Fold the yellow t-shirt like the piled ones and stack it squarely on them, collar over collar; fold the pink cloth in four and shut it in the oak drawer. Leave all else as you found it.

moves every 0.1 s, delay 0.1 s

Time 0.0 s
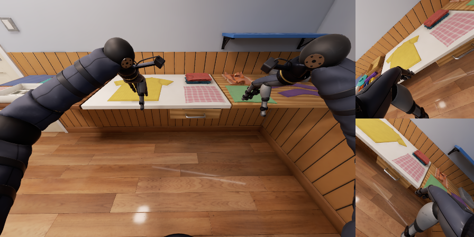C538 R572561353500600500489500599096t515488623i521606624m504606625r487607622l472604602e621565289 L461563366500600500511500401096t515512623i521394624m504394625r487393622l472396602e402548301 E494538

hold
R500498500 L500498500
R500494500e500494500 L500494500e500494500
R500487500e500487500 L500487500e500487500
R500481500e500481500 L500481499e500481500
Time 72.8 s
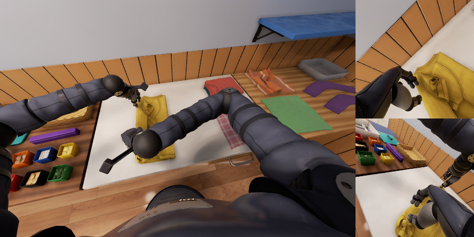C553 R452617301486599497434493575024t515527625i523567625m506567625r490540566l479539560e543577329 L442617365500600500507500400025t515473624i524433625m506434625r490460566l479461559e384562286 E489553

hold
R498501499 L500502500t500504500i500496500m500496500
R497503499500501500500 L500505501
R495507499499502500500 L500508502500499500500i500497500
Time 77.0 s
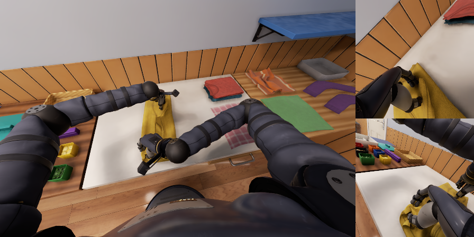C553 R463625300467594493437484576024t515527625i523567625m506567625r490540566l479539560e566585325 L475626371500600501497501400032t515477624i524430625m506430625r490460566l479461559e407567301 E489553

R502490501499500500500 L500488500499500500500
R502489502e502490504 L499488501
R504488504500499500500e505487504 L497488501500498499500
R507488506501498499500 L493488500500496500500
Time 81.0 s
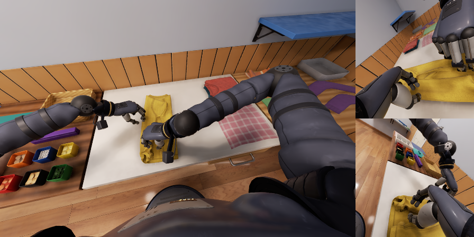C553 R472616302490599498404491526022t515528625i523566625m506566625r490540566l479539560e574557330 L453618334523597506419522445014t515467624i523439625m506439625r490460566l478461559e368567261 E489553

R495504495501493497500 L510509481503512498500
R495505495501493498500 L508509484503512498500e500506497
R496505495501493498500 L507508487503511498500
R496505496501494498500 L505508491503510499500
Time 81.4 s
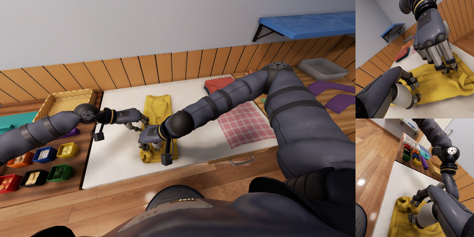C553 R471618300494600498401494516022t515528625i523566625m506566625r490540566l479539560e569555331 L457621326527596507412527462014t515467624i523439625m506439625r490460566l478461559e368570259 E489553

R495505496501494498500 L503508493502509499500
R496506496500494498500 L501508496501506499500
R496506496500495498500 L501508498
R496505497501496498500 L501508498
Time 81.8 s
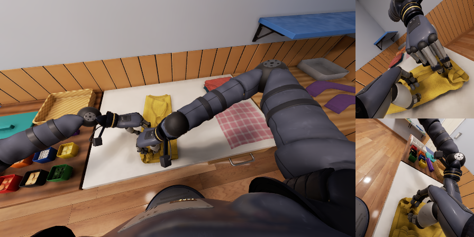C553 R469621298497600499400497507022t515528625i523566625m506566625r490540566l479539560e565554332 L458625324529596507408529473014t515467624i523439625m506439625r490460566l478461559e369573259 E489553

R497504497501496498500 L501507499
R497504497501496498500 L500506499
R498503498500497499500 L500505499
R499502499500498500500
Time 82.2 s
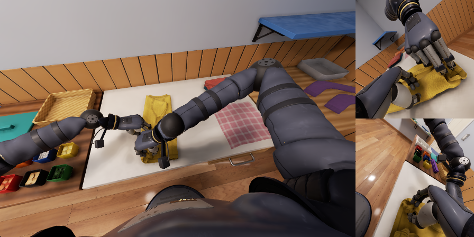C553 R468622297500600500400500501022t515528625i523566625m506566625r490540566l479539560e562553333 L458628323529596507408530473013t515467624i523439625m506439625r490460566l478461559e369574259 E489553

L500502500
R500500500 L500501500t500501501
hold
Lt500502501
hold
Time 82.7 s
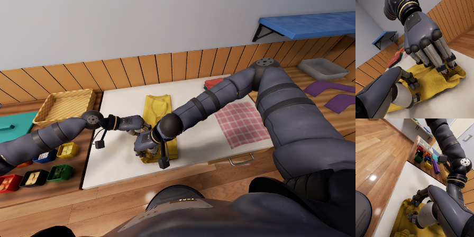C553 R467623297500600500400500500022t515528625i523566625m506566625r490540566l479539560e561553333 L458628323529596507408529473012t515466624i523439625m506439625r490460566l478461559e369574259 E489553

Lt500503500
L500502500
hold
Lt500504501
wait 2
L501502500
hold
L500501500t500504501
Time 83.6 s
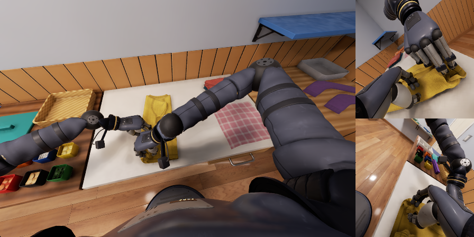C553 R467623297500600500400500500022t515528625i523566625m506566625r490540566l479539560e561553333 L458628323529596507408529473013t515467624i523439625m506439625r490460566l478461559e370574259 E489553

hold
R500500500 L500502500
hold
Lt499504501
hold
R500501500 Lt499505502
R500503500
R500504501
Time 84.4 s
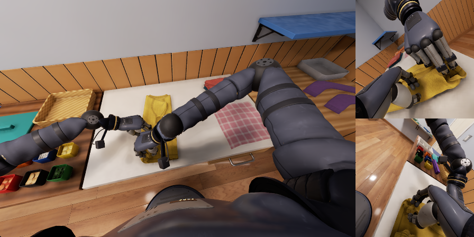C553 R467623297500600500400500500022t515528625i523566625m506566625r490540566l479539560e561554333 L458628323529596507408529473014t515467625i523439625m506439625r490460566l478461559e369574259 E489553

R500506501
R499507501
R499508501 L500502500
R500508501 Lt500505500
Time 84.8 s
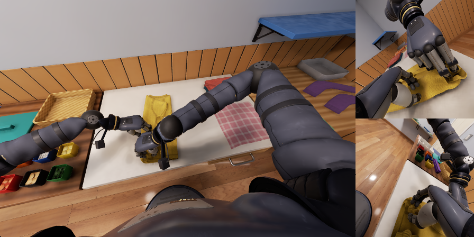C553 R467626297500600500400500500022t515528625i523566625m506566625r490540566l479539560e561556333 L458628323529596507408529472014t515468625i523439625m506439625r490460566l478461559e369574259 E489553

R500507501e498501500
R500505502e498499500
R500502501500500499500e498500500
Re499500500
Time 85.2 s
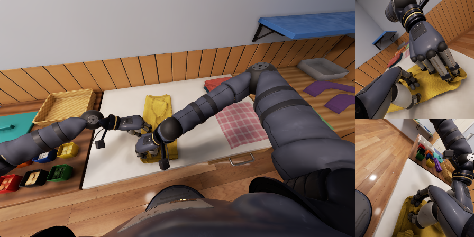C553 R467628298500600500400500500022t515528625i523566625m506566625r490540566l479539560e561556333 L458628323529596507408529473014t515468624i523439625m506439625r490460566l478461559e369574259 E489553

hold
Rt500503500i500497500m500497500
Rt501506498i500498499m500497499
Rt501511497i500496499m500495498r500500497l501501498 Lt500504501
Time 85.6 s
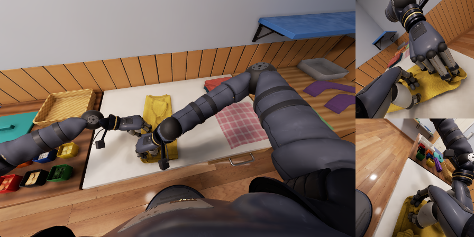C553 R467628298501600500400501500018t515531624i523564625m506564625r490540566l479539560e560556333 L458628323529596507408529473014t515468624i523439625m506439625r490460566l478461559e369574259 E489553

Rt501514496i499494499m500494498
Ri499495499r500500497l501500497
Rr500500497l500500497 Lt500503501
Rt500503499i500497499m500497499
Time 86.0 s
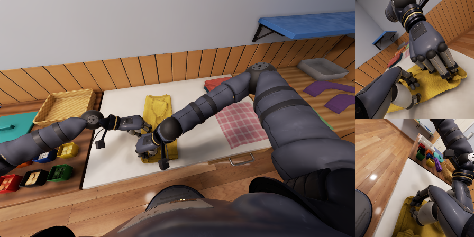C553 R467628298501600500400501500000t516543621i523558624m506558623r490540562l479539556e560556333 L458628323529596507408529473014t515468624i523439625m506439625r490460566l478461559e369574259 E489553

Rr500500497l500500498
Rt500503500r500501497l501501498
Rl501501498
Rt500504499i500498500m499497500r500501497l500501498
Ri500497500l500500498
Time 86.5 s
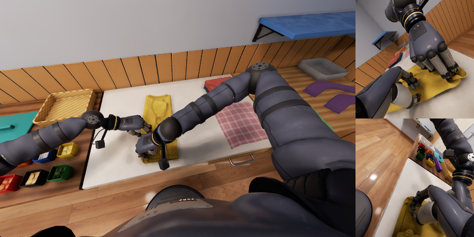C553 R467628298501600500400501500000t516544621i523558624m506557623r490541559l479540553e560556333 L458628323529596507408529473014t515468624i523439625m506439625r490460566l478461559e369574259 E489553

Rt501505498i500496499m500496499r500501498l500501498
Rl500501499
Ri499496499r499502499
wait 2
Rt500506498m499496499
hold
R501499499
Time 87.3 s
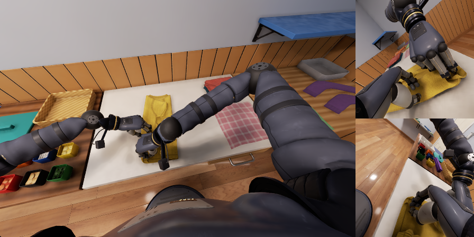C553 R467628298501600500400501500000t516543622i523556624m506556624r490543556l478542551e560556333 L458628323529596507408529473014t515468624i523439625m506439625r490460566l478461559e369574259 E489553

R503497499t501507498
R504496498
R505496498500500501500i499496499
R506497497m500496498
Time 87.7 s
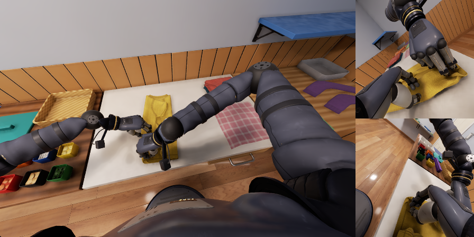C553 R469627297500600500400500500000t516544622i523557625m505556624r490543556l478542551e562556333 L458628323529596507408529473014t515468624i523439625m506439625r490460566l478461559e369574259 E489553

R506499497499500501500i499495498
R506500498499500502500t501507497
R507500498499500503500
R507500497499500504500
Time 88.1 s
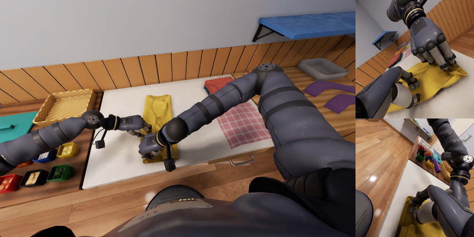C553 R472626296497600499400497500000t516544622i523556624m506556624r490543556l478542551e567557332 L458628323529596507408529473014t515468624i523439625m506439625r490460566l478461559e370574259 E489553

R507501497499500504500
R506502497499500503500
R505502498499500503500
R504502499
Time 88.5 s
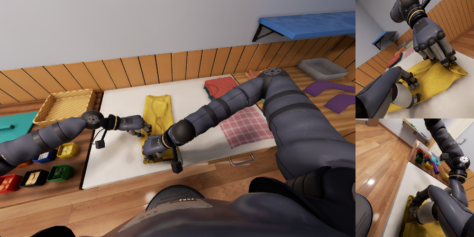C553 R474627295492600498400492500000t516544622i523556624m506556624r490543556l478542551e572561330 L458628323529596507408529473014t515468624i523439625m506439625r490460566l478461559e369574259 E489553

R503502499500500502500
hold
R501500500
Lt499503500
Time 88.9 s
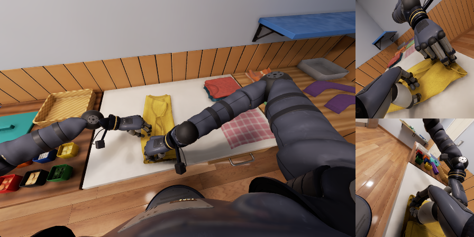C553 R475627294490599498401490500000t516544622i523556624m506556624r490543556l478542551e574562330 L458628323529596507408529473014t515468624i523439625m506439625r490460566l478461559e369574259 E489553

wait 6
Lt499504501
hold
Ri500495499
Rt500502499i500498499m500498499r500499502l500500501
Rt500495501i500501500m501502500r500498506l501499503
R500501500t499490502i500504501m501505501r501497507l501498505
Rt499490502r500499507l500499504
